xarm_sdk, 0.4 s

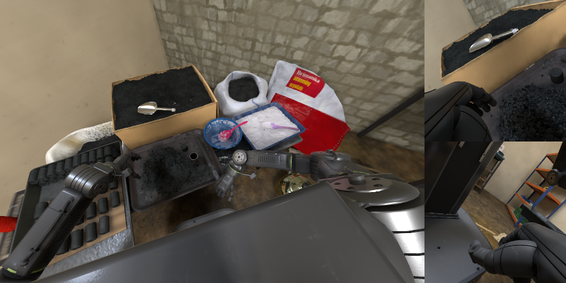R 254 -117 -12, -22 20 -95, -46 84 28, 0, tips 49 44 91, 17 32 68, 4 33 70, -9 29 70, -19 31 76. L 425 200 144, 0 -27 -96, -100 0 0, 75, tips 13 4 104, 18 -83 105, 3 -83 105, -11 -83 102, -23 -83 88. Base. Camera 119 -20 682, 53 -16 -84, -29 -96 0
right.set_servo_cartesian([254.1, -116.7, -11.9, 163.5, -5.6, -149.7])
right.set_gripper_position(0)
right.move_thumb(49.1, 44.1, 91.3)
right.move_index(17.0, 32.3, 67.8)
right.move_middle(4.2, 33.5, 70.1)
right.move_ring(-8.8, 29.5, 70.2)
right.move_little(-19.4, 30.6, 76.4)
left.set_servo_cartesian([425.0, 200.2, 144.1, 180.0, -15.4, -89.9])
left.set_gripper_position(788)
left.move_thumb(12.8, 4.4, 104.3)
left.move_index(18.0, -82.6, 104.9)
left.move_middle(3.2, -83.1, 105.3)
left.move_ring(-10.6, -83.2, 101.9)
left.move_little(-23.1, -83.1, 88.1)
base.move(0.0, 0.0, 0.0)

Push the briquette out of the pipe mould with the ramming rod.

right.set_servo_cartesian([250.4, -129.1, 34.9, 163.2, -6.7, -154.6])
right.set_gripper_position(747)
right.move_thumb(20.1, -3.4, 104.7)
right.move_index(17.9, 80.7, 105.5)
right.move_middle(3.1, 81.2, 104.5)
right.move_ring(-10.4, 80.3, 102.4)
right.move_little(-21.4, 77.5, 90.4)
left.set_servo_cartesian([425.1, 200.1, 144.1, 180.0, -15.4, -89.9])
left.set_gripper_position(792)
left.move_thumb(13.0, 4.9, 104.3)
left.move_middle(3.3, -83.4, 105.1)
left.move_ring(-10.5, -82.4, 102.5)
left.move_little(-23.2, -82.2, 88.5)
base.move(-0.1, 0.0, 0.0)
